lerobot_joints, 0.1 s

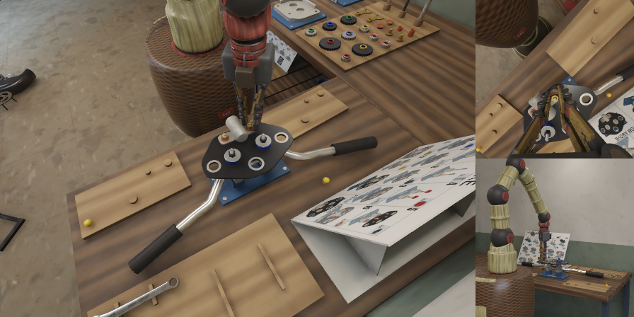R joints 2 -7 35 115 0 37 36, 430 -15 990, 0 0 -100, 62 79 -1, 15. Torso joints 245. Camera 807 -197 1422, -54 20 -82, 43 90 -7
{"j1.pos": 2.1, "j2.pos": -6.8, "j3.pos": 35.2, "j4.pos": 114.8, "j5.pos": -0.2, "j6.pos": 36.9, "j7.pos": 36.3, "grip.pos": 11, "t1.pos": 244.9}

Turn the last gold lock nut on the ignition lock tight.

{"j1.pos": 2.1, "j2.pos": -6.6, "j3.pos": 35.2, "j4.pos": 114.6, "j5.pos": -0.3, "j6.pos": 36.9, "j7.pos": 39.4, "grip.pos": 6, "t1.pos": 244.9}
